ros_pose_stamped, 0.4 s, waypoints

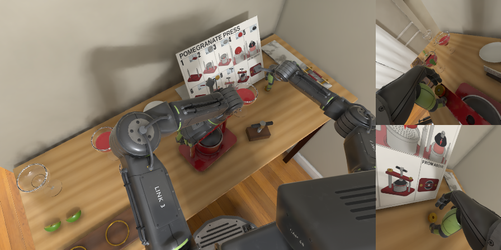R 659 -391 52, 1 1 -100, 85 -52 0, 46, tips 15 16 124, 23 77 125, 6 78 126, -10 40 66, -21 39 59. L 444 70 187, 0 -1 -100, -6 -100 1, 39, tips 15 -20 124, 24 -74 125, 6 -74 126, -10 -40 66, -22 -39 59. Base. Camera 96 190 915, 48 -15 -87, -33 -94 -2
right_pose: {position: {x: 0.6586, y: -0.3911, z: 0.0518}, orientation: {x: -0.872, y: -0.489, z: -0.005, w: 0.000}}
right_gripper: {position: 0.0461}
right_thumb: {thumb_x: 0.0147, thumb_y: 0.0162, thumb_z: 0.1242}
right_index: {index_x: 0.0233, index_y: 0.0770, index_z: 0.1255}
right_middle: {middle_x: 0.0064, middle_y: 0.0776, middle_z: 0.1256}
right_ring: {ring_x: -0.0099, ring_y: 0.0400, ring_z: 0.0662}
right_little: {little_x: -0.0213, little_y: 0.0391, little_z: 0.0592}
left_pose: {position: {x: 0.4436, y: 0.0698, z: 0.1867}, orientation: {x: 1.000, y: -0.028, z: 0.002, w: 0.003}}
left_gripper: {position: 0.0394}
left_thumb: {thumb_x: 0.0147, thumb_y: -0.0197, thumb_z: 0.1241}
left_index: {index_x: 0.0236, index_y: -0.0739, index_z: 0.1251}
left_middle: {middle_x: 0.0063, middle_y: -0.0742, middle_z: 0.1256}
left_ring: {ring_x: -0.0098, ring_y: -0.0402, ring_z: 0.0657}
left_little: {little_x: -0.0217, little_y: -0.0389, little_z: 0.0593}
base: {forward: 0.0000, left: 0.0000, turn_left: 0.000}

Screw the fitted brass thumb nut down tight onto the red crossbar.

right_pose: {position: {x: 0.6577, y: -0.3909, z: 0.0516}, orientation: {x: -0.871, y: -0.491, z: -0.006, w: 0.000}}
right_gripper: {position: 0.0468}
right_thumb: {thumb_x: 0.0147, thumb_y: 0.0163, thumb_z: 0.1242}
right_index: {index_x: 0.0232, index_y: 0.0775, index_z: 0.1255}
right_middle: {middle_x: 0.0068, middle_y: 0.0784, middle_z: 0.1256}
right_ring: {ring_x: -0.0100, ring_y: 0.0399, ring_z: 0.0662}
right_little: {little_x: -0.0212, little_y: 0.0388, little_z: 0.0584}
left_pose: {position: {x: 0.4434, y: 0.0696, z: 0.1866}, orientation: {x: 1.000, y: -0.015, z: 0.002, w: 0.004}}
left_gripper: {position: 0.0376}
left_thumb: {thumb_x: 0.0148, thumb_y: -0.0217, thumb_z: 0.1241}
left_index: {index_x: 0.0236, index_y: -0.0719, index_z: 0.1251}
left_middle: {middle_x: 0.0063, middle_y: -0.0716, middle_z: 0.1251}
left_ring: {ring_x: -0.0099, ring_y: -0.0402, ring_z: 0.0656}
left_little: {little_x: -0.0212, little_y: -0.0392, little_z: 0.0595}
base: {forward: -0.0002, left: -0.0005, turn_left: 0.000}
